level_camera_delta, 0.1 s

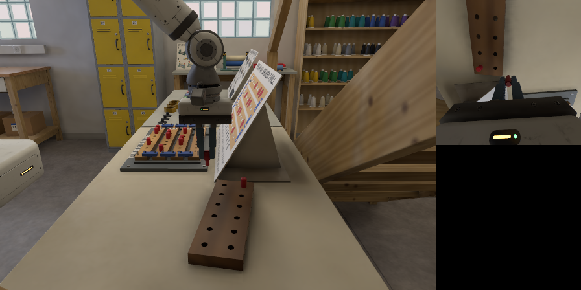R -26 249 618, 1 100 0, -100 1 2, 13. Camera 348, 0 35 94, 100 1 0

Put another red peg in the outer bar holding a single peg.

R490500556501500500488
